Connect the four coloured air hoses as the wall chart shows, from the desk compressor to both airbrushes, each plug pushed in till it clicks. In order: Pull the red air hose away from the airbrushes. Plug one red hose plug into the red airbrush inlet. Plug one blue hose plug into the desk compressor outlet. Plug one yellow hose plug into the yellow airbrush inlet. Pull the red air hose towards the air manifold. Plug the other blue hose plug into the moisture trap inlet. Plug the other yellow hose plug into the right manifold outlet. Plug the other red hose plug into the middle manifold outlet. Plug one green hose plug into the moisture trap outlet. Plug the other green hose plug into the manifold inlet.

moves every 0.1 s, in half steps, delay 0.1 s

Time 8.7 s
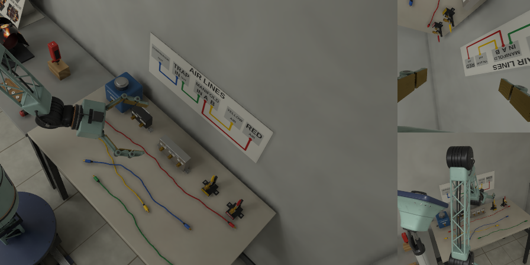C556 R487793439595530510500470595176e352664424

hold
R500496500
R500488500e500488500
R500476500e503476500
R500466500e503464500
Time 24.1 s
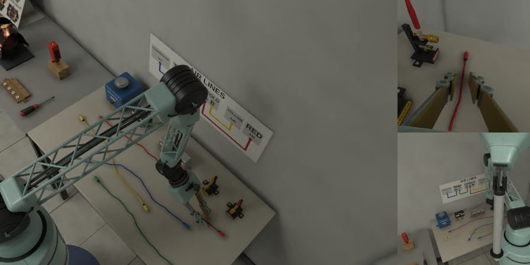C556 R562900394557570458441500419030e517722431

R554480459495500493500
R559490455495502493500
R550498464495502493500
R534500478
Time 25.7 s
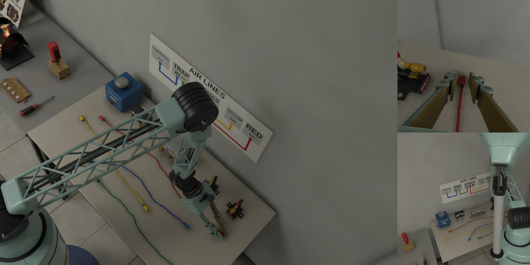C556 R579901382560565453438500421030e526728420

R500502500
hold
R500500500500498500471
hold
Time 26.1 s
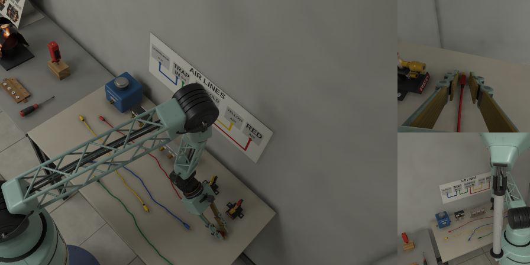C556 R579902382560565453438500421030e526729420

R500500500500500500500
hold
hold
hold
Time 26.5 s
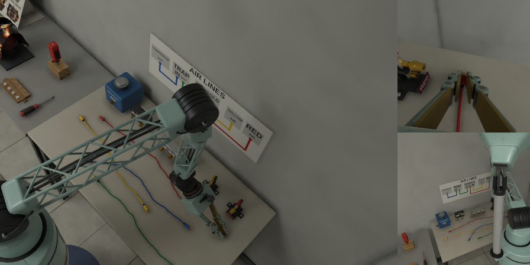C556 R579902382560565453438500421013e526729420

R500496500
R500478500500494500500
R500458503500488500500
R500444503500480500500
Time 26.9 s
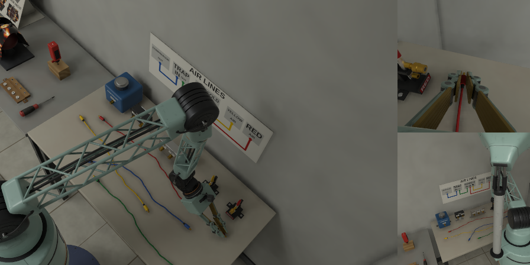C556 R579897382562565456442500419013e525724419

R500442503500472500500
R500458503500466500500
R501478504500464500500
R502492506502462499500
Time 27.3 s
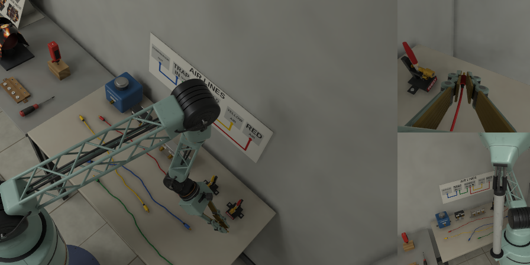C556 R579888383570565470462499408013e525715411

R501494504502460499500
R499494506502458499500
R499496506503458500500
R499494506503458500500
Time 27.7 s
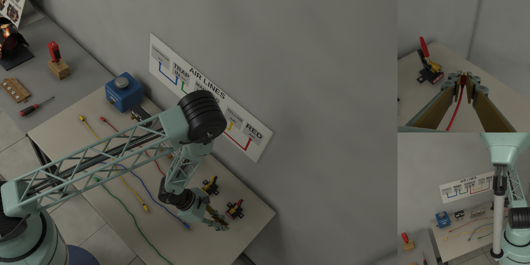C556 R578887385575565490488498401013e531715399

R501494504503458500500
R501494504504458499500
R501494504504458499500
R499492506504456499500
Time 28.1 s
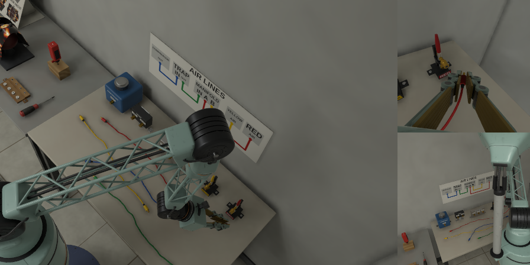C556 R578885386575565511516498401013e536714382

R499494506504456502500
R501494504504456502500
R500494503504456502500
R498494504504456502500
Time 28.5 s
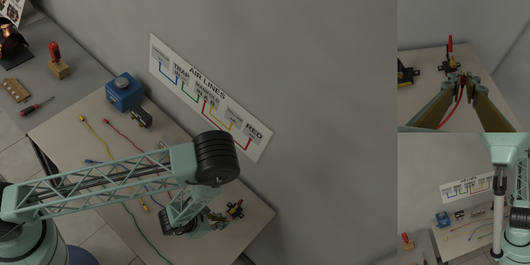C556 R578884387569565532543498410013e539712363

R499494506504458502500
R502496506504460502500
R502500506504462502500
R506506508503470500500
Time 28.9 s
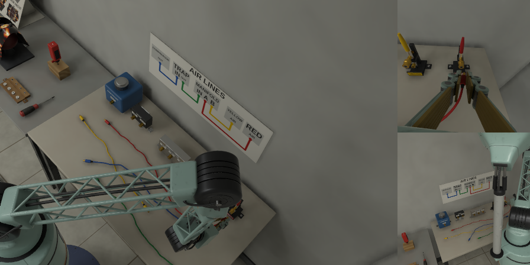C556 R578883389557565550566499425013e539710348

R509510509501478502500
R509508506
hold
hold
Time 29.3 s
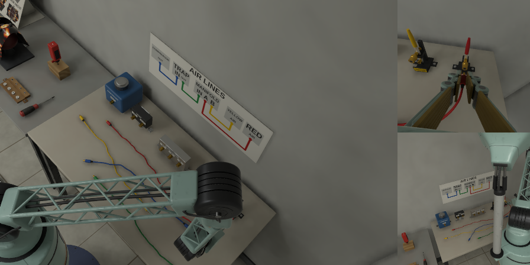C556 R579884391552565556573500432013e540711344

hold
hold
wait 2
R500500500500498500500
R502500503
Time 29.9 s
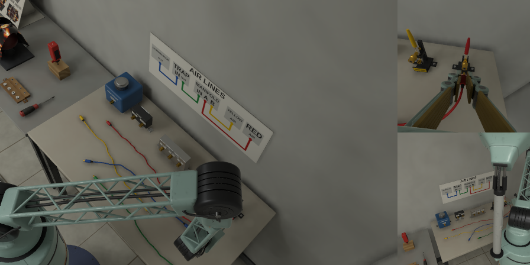C556 R579884391552565555573500432013e540711344

R509500509500498500500
R512500513500498500500
R512500513
R511500512
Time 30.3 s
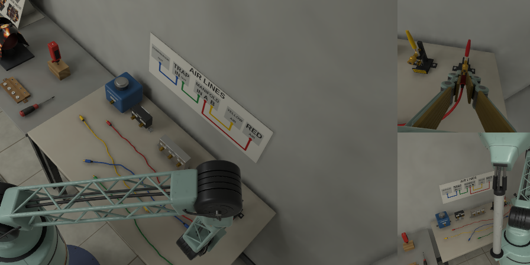C556 R581884393551565556574500433013e540711345

R510500510
R511500512500500497500
R513500515502500496500
R516500516
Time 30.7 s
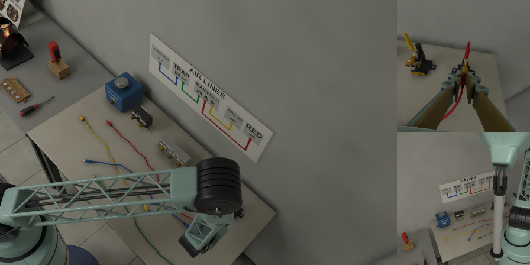C556 R583884395551565556574500433013e540711347

R516498516
R517498517
R515500514
R509500509
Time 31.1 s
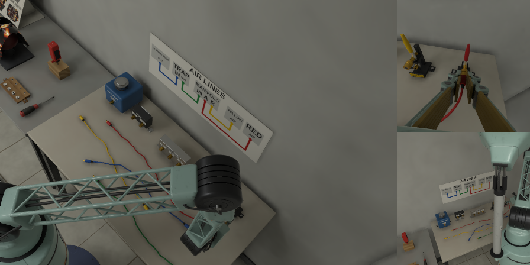C556 R584884396551566555574500432013e539711349

R503500505503498498500
R500500500502498499500
R499500498500500500500
R496500498
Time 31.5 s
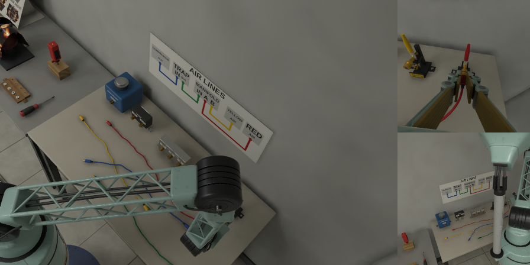C556 R584884396551565556574500433013e540711348

hold
hold
R496500498500498503513
hold
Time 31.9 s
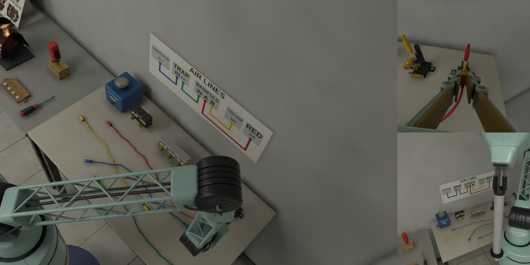C556 R584884396551565556574500433014e540711348

hold
hold
R498492497500496500500
R491474491500490500500
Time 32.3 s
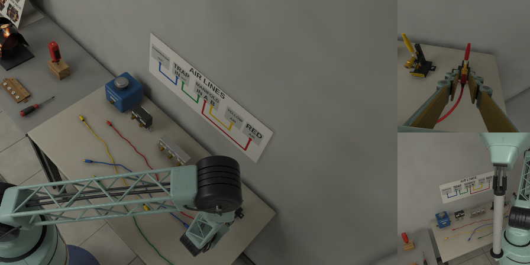C556 R583884395550565556575500434027e539710347

R477462489500480500503
R456460497500472500500
R433472513501466502500
R412488531501464502500
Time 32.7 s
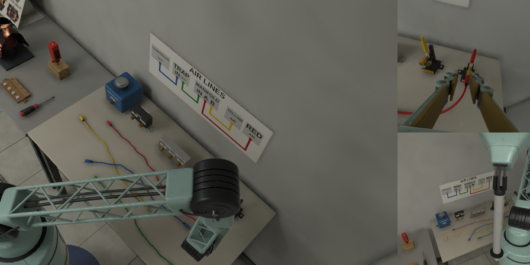C556 R575876395540566564585499447030e536703341

R398504543501462502500
R394510548501460502500
R393510549502458503500
R392510548502456503500
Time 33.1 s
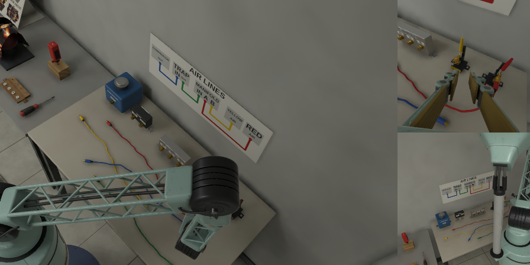C556 R553877404523566572596498471030e536703344

R393512547502456503500
R395510546502456503500
R398510546502458503500
R398508546501458504500
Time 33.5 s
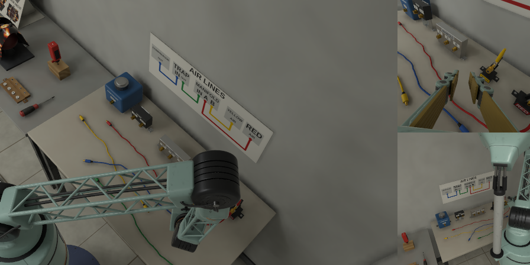C556 R532879413501566575600498500030e537706350

R398508546501456504500
R401508544502456503500
R401510544501456502500
R401510544500458503500
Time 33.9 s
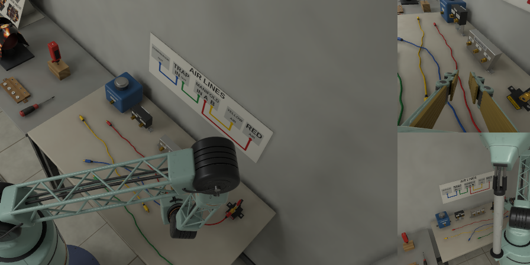C556 R511881423479566572596499530030e537707363

R399508545500458503500
R401508544500458503500
R401510544500458503500
R399510545500458503500
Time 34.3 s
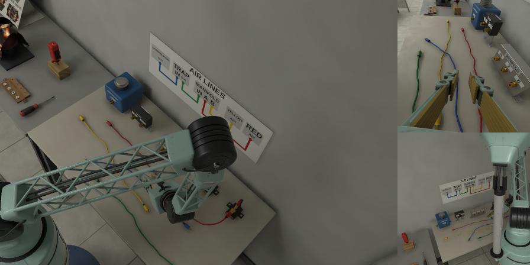C556 R490883432459566563583499556030e534709381

R398508543500458503500
R397508544500458503500
R397508544501458502500
R398510546501460502500
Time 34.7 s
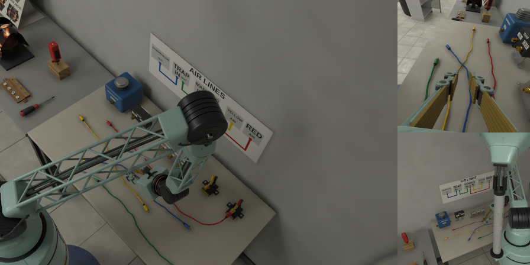C556 R468884441442566548563499578030e527711405

R395508546500460503500
R395508546498462501500
R395510546500462500500
R394512544501462502500
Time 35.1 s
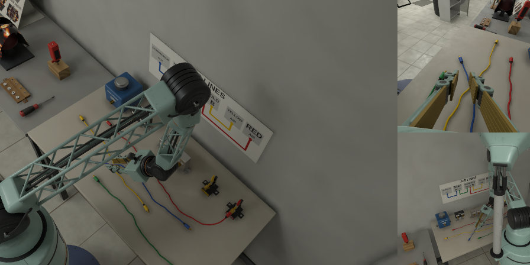C556 R446886451431566529538500592030e512713432

R403520542501464502500
R415534536501466502500
R434538525501470502500
R455536520501478502500
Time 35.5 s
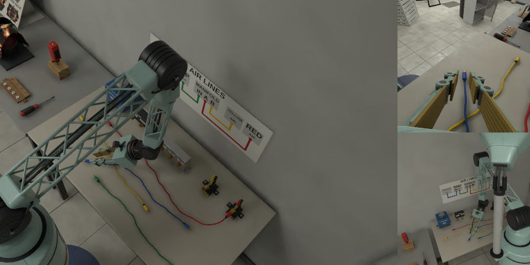C556 R428893458425565510513501599030e495719455

R472524513501486502500
R488512504
R498504501502500499500
hold
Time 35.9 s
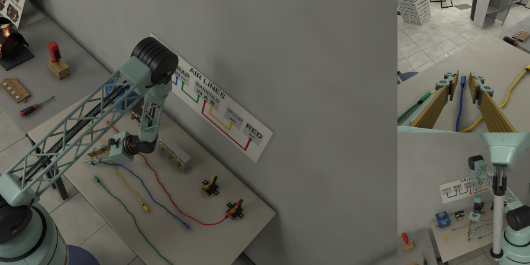C556 R424896460424565505506500600030e492723460

hold
hold
R491510501500502500500
R484518502500504500500
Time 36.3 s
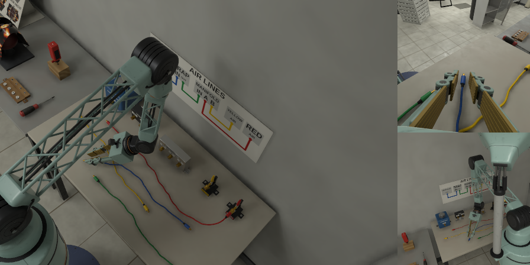C556 R424897460424565505507500600030e492724460

R484522502
R490516500
R494514502
R497514502
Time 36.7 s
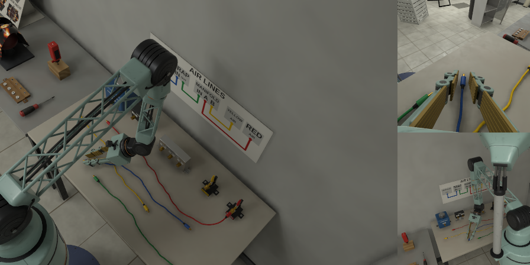C556 R421901460424565506508500600030e491728462

R500510500
hold
hold
R500498500502502499470
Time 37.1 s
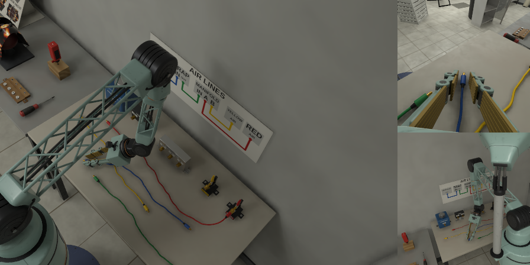C556 R421902460424565506509500600030e491729462

hold
hold
hold
hold
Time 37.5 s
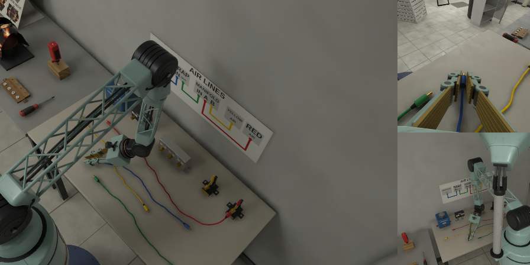C556 R421902460425565508509499600014e492729462

hold
R498498501
R496480508500506500500
R492458516500512500500
R487434526500520500500
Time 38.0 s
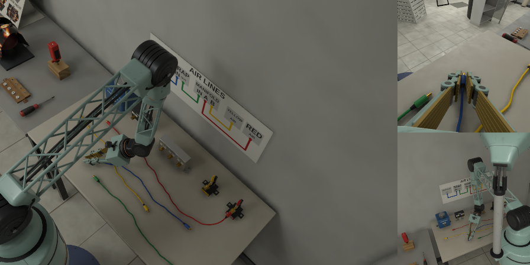C556 R420899462425565509512500599013e490724461

R482418540500526500500
R479414557501530502500
R476416569502532503500
R474420577503534505500
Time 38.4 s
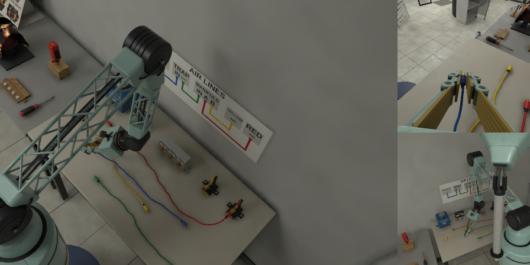C556 R416882471430567523531500595013e481706460

R474420577503536505500
R474420577505538504500
R475420579505538504500
R475420582505538504500
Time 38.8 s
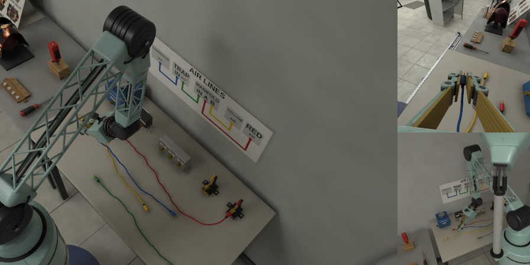C556 R411865487437567541554500584013e466689459

R474422580504538502500
R474422580504538502500
R475420579504538502500
R475420579506538501500
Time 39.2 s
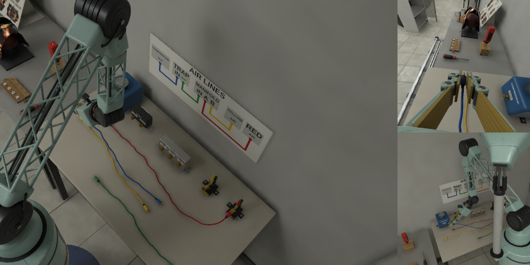C556 R405848504450566556575500567013e446673458

R474420580504538499500
R474420580504538499500
R475420579503538498500
R477426578503540498500
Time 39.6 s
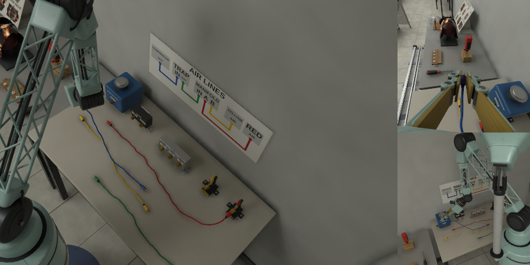C556 R400831520466565568589500545013e423657452

R479440574502540499500
R494476561503542498500
R509514543503542498500
R523560523503542498500
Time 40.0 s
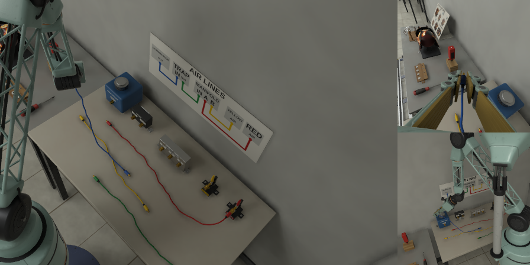C556 R398822534486565575598500519013e405652451

R535590507503540498500
R540606498503540498500
R541610495502540496500
R540610494502540496500
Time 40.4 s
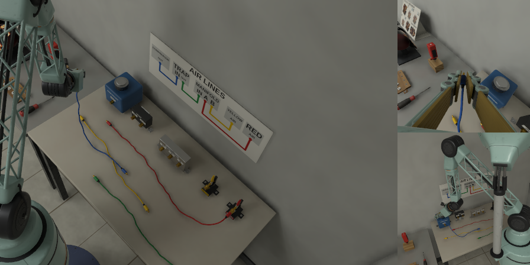C556 R405841535506564576600501491013e399671470

R541612495499540496500
R541612495500540497500
R541612493499540496500
R540610494499540496500
